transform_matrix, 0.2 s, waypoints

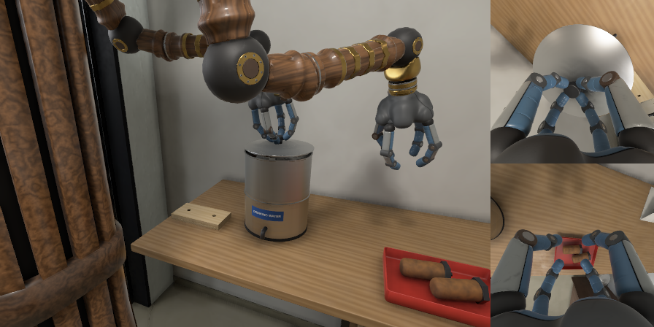R 558 -552 304, 26 -17 -95, -50 -87 2, 60, tips 0 -40 179, 39 0 179, 0 40 179, -40 0 178. L 550 -191 322, 21 -20 -96, -98 -10 -19, 27, tips 0 24 176, 23 0 176, 0 -23 176, -24 0 176. Camera -272 -526 518, 83 46 -31, 49 -87 0
right matrix: 0.827 -0.498 0.260 0.558 -0.468 -0.867 -0.171 -0.552 0.311 0.020 -0.950 0.304; gripper: 0.060; thumb: 0.000 -0.040 0.179; index: 0.039 0.000 0.179; middle: 0.000 0.040 0.179; ring: -0.040 0.000 0.178
left matrix: 0.055 -0.976 0.209 0.550 -0.976 -0.097 -0.195 -0.191 0.211 -0.193 -0.958 0.322; gripper: 0.027; thumb: 0.000 0.024 0.176; index: 0.023 0.000 0.176; middle: 0.000 -0.023 0.176; ring: -0.024 0.000 0.176

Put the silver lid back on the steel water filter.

right matrix: 0.827 -0.498 0.260 0.558 -0.469 -0.867 -0.171 -0.552 0.311 0.019 -0.950 0.305; thumb: 0.000 -0.040 0.178
left matrix: 0.055 -0.976 0.209 0.549 -0.976 -0.097 -0.195 -0.191 0.211 -0.193 -0.958 0.317; gripper: 0.012; thumb: 0.001 0.002 0.162; index: -0.014 -0.003 0.149; middle: 0.003 0.013 0.151; ring: 0.012 -0.001 0.150
